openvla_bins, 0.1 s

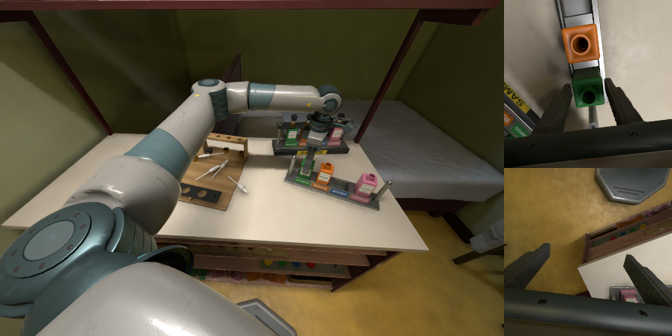R 449 156 259, 0 72 70, -83 -39 40, 128. L 222 -12 671, 1 72 69, -40 63 -66, 57. Base. Head 34 44. Camera 552, 0 -72 -70

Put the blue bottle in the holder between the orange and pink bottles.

128 128 128 128 128 128 255 124 118 120 129 125 126 113 128 128 128 128 128
